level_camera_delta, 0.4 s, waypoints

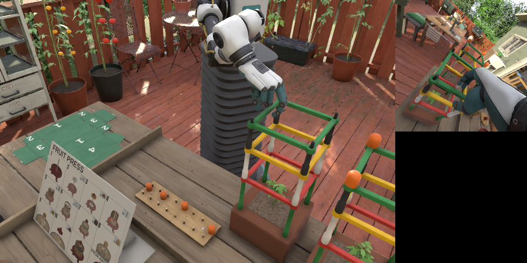R 191 420 674, 11 99 -11, 73 -16 -66, 39, tips 15 20 125, 24 74 125, 7 73 125, -10 40 61, -22 40 55. Base. Camera 869, 0 59 81, 100 0 0

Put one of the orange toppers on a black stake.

R500484500500500500499t500501500i500499500m500500500r500500503l501499505 B500500500
